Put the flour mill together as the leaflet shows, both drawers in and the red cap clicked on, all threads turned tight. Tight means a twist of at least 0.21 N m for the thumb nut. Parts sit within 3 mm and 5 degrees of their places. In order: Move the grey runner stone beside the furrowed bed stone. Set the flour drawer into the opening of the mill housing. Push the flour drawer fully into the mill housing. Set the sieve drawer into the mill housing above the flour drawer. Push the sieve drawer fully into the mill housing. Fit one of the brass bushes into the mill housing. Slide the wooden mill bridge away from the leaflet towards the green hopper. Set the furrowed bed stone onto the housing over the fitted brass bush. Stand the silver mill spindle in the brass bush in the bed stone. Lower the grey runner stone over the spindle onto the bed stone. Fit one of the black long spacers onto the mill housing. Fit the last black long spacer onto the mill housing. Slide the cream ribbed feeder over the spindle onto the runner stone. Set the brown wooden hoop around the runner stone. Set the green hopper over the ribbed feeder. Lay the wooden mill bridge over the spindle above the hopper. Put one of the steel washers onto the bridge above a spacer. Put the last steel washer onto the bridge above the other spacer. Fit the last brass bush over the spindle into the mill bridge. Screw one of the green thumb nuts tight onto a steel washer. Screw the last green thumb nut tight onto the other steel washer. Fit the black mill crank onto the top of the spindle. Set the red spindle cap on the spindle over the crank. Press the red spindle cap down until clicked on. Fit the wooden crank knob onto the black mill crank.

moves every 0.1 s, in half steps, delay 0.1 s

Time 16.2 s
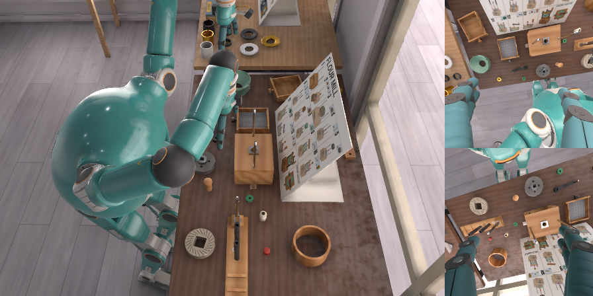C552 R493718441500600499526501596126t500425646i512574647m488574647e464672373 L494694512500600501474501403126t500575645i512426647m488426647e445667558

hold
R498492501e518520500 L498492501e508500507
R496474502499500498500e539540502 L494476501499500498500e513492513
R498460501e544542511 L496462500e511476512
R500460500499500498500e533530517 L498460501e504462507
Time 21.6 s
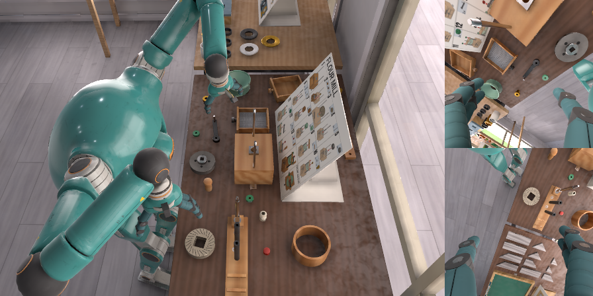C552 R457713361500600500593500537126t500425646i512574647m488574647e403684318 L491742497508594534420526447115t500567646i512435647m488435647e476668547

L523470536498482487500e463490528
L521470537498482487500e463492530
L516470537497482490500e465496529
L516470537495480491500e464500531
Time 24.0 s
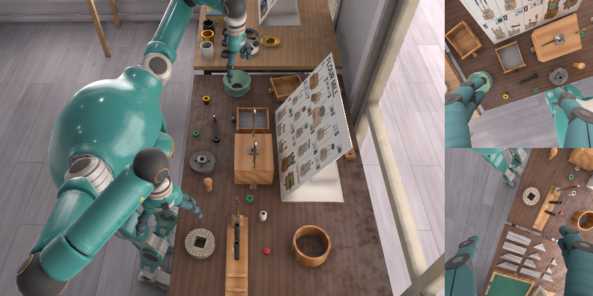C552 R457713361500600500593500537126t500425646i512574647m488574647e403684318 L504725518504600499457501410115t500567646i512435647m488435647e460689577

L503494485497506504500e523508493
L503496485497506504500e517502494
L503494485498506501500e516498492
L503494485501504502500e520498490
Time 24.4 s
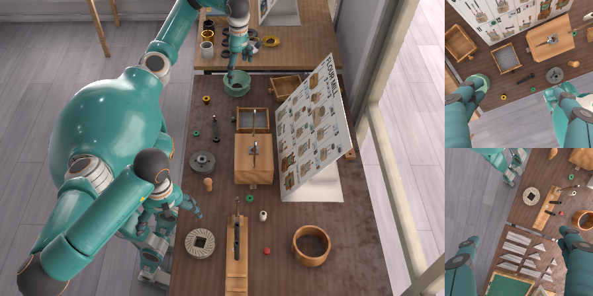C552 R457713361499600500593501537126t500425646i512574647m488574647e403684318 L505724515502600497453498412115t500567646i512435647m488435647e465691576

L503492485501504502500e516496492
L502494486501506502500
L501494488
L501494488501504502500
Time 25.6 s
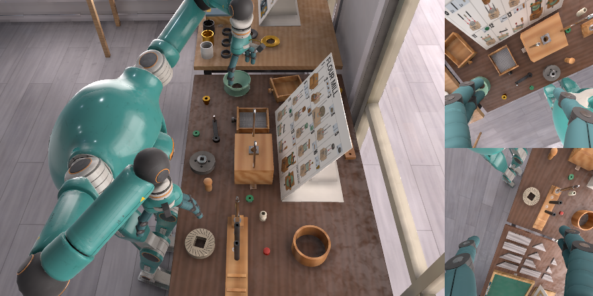C552 R457713361500600500593501537126t500425646i512574647m488574647e403684318 L506720508500600500447500415115t500567646i512435647m488435647e473688571

L500500500
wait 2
R499500503t500501500i500499500m500499500 L498498501
R502498521498502501500t500505500i500495500m500495500 L494488510500496500500
R505500545 L488478524500492500500
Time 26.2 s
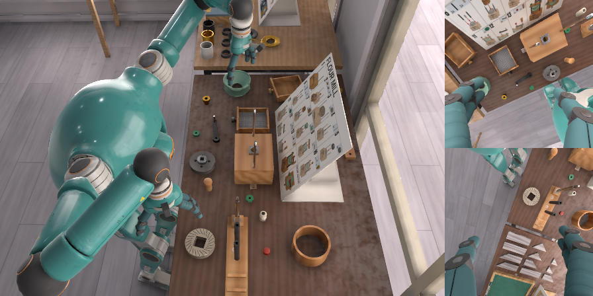C552 R457713362499600500593501536126t500426646i512573647m488573647e403684318 L505719509500600500447500415115t500567646i512435647m488435647e473688570

R507516571497504499500t500504500i500496500m500496500 L478476549500480500500
R509536588495506498500t500504500i500496500m500496500 L467480568502468499500
R509550597495508498500t500501500i500499500m500499500 L458486582502460499500
R508558595494510496500t500509503i500493502m500493502 L458494584500458500500
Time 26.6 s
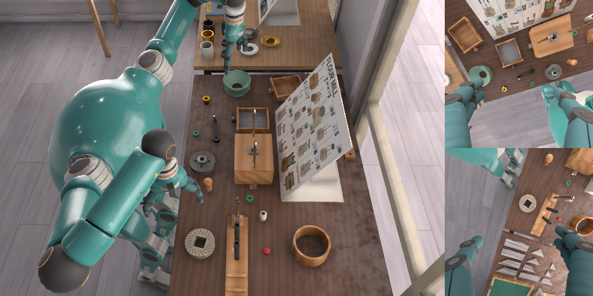C552 R459718378500600496594501533117t500432646i512566647m488566647e414680321 L500714520501600500463500407115t500567646i512435647m488435647e464688575

R508562590492512497500t500501500i500499500m500499500e590474544 L459500583501458502500
R508564590492514497500t500508502i500493501m500493501e597474559 L459504579503460501500
R509566589492514497500t500497498i500502499m500502499e602478569 L465512569502468499500e411504514
R509570588490512498500t500503500i500498500m500498500 L473518554500476500500e413492506
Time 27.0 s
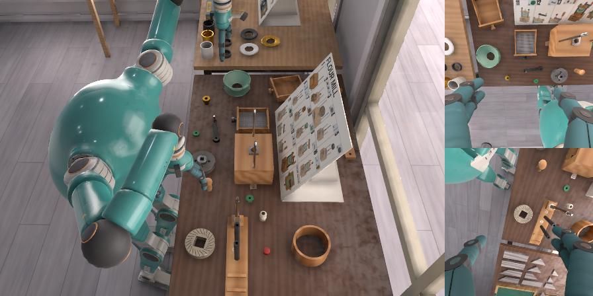C552 R461732398502599489597501524107t500437647i512562648m488562648e434675331 L491715538501600501493501400115t500567646i512435647m488435647e445691582

R508566586492512497500t500496498i500504499m500504499 L482518536500486500500e436488499
R509568588492514497500 L490518521500494500500e461494498
R510568587492514497500 L496510511e480496497
R510568587492512497500
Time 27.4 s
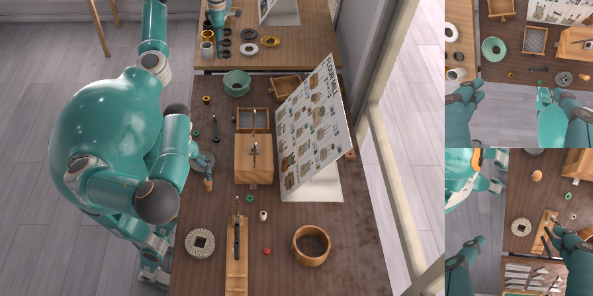C552 R462747417502598482599501515113t500434646i512565647m488565647e457673352 L487718545501600500502500400115t500567646i512435647m488435647e430690583

R510570587492512497500 L500500500500498500500
R508558570493510499500
R500500500500500500500
hold
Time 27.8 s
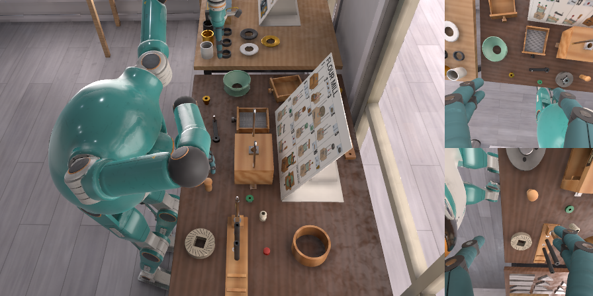C552 R464760433500597475600501508115t500434645i512565647m488565647e472677377 L487719546501600500503500400115t500567646i512435647m488435647e429690583

hold
hold
hold
R503498501 L502498499
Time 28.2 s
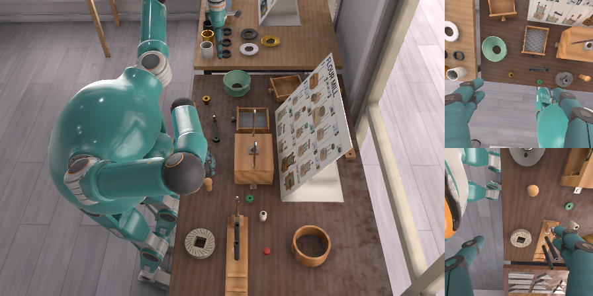C552 R464756429501597477600501509115t500434645i512565647m488565647e469676372 L487719545501600500503500400115t500567646i512435647m488435647e429690583

R509486500 L505488488500504500500
R521470501 L511480474500508500500
R542456503497496499500 L524478454500518500500
R560448503495494498500 L535482435500526500500
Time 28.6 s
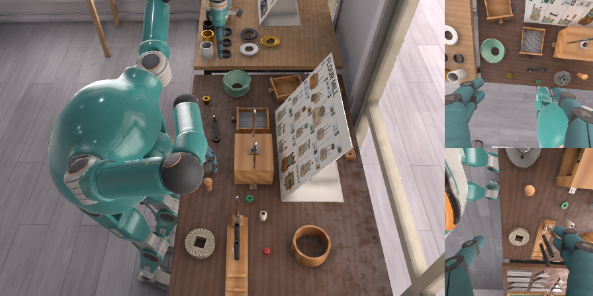C552 R467752430501597477600501509115t500434645i512565647m488565647e469675371 L489716541501600500498500400115t500567646i512435647m488435647e433689583

R572444504493494499500 L542490423501532502500
R574442505493492499500 L543496417501536502500
R577442506493492499500e497484526 L542502418500536500500
R579444505492492497500 L539508422499534498500
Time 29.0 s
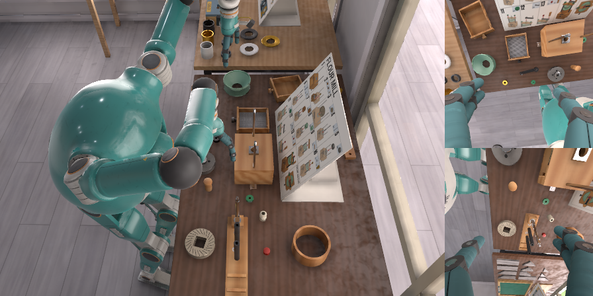C552 R480741430503596473599501514115t500434645i512565647m488565647e468673373 L497714527500600501477501403115t500567646i512435647m488435647e455688579

R579448505492492497500 L534516434497528499500
R579452505492492497500 L527520448498518501500
R570468505494494496500e503492537 L518522464500510500500
R560484503496496497500e495482534 L510518479500506500500
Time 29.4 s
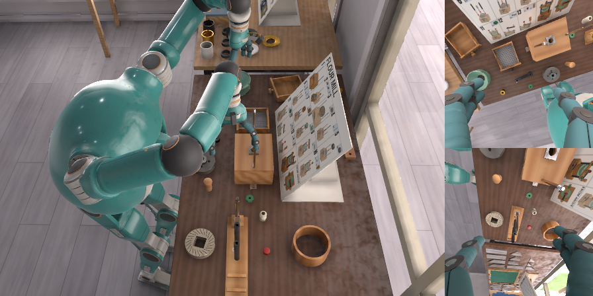C552 R500729431505594467598502520115t500434645i512565647m488565647e468671380 L505717511500600501457501410115t500567646i512435647m488435647e472690572

R544496502e499492525 L503510492
R528504502498498496500e504502516 L501504497499502498500
R513508500e504504507
L500498500
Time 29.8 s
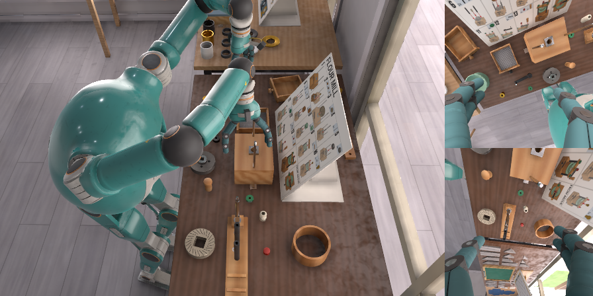C552 R508729432507593465598501522115t500434645i512565647m488565647e469669385 L506719509501600501455501411115t500567646i512435647m488435647e475691570

R500500500500500500500
hold
hold
B500501501
B496505509
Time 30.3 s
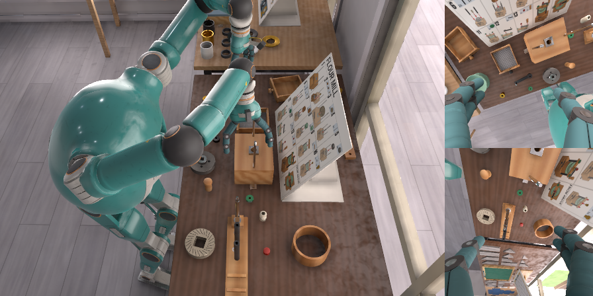C552 R508729432507593465598501522115t500434645i512565647m488565647e469670386 L506719509501600501455501411115t500567646i512435647m488435647e475691570

B488512524
B480520539
B474525549
B472527552
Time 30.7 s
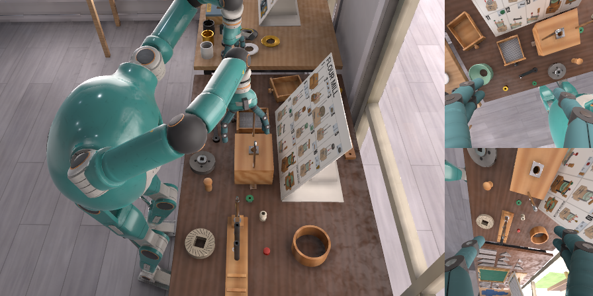C552 R506729448510594466595501530115t500434645i512565647m488565647e470670396 L497719525501600501462501407115t500567646i512435647m488435647e464691581

B475525548
B480520539
B488513525
hold
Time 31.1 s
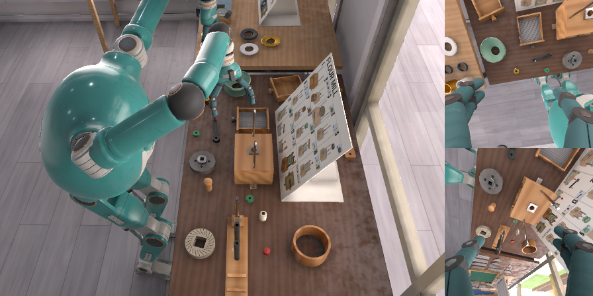C552 R497729475514593467591501542115t500434645i512565647m488565647e469670420 L478719551501600500475501403115t500567646i512435647m488435647e436691602

hold
hold
hold
hold
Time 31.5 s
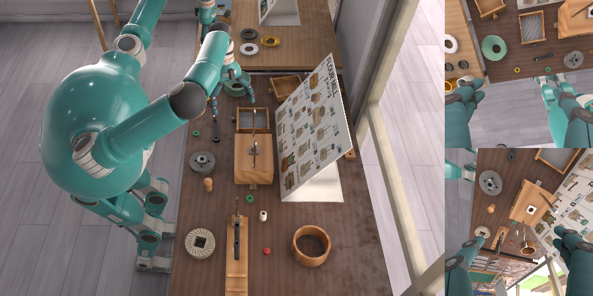C552 R498729475514594468590501543115t500434645i512565647m488565647e469670422 L478719550501600501476501403115t500567646i512435647m488435647e434691604

hold
hold
hold
hold
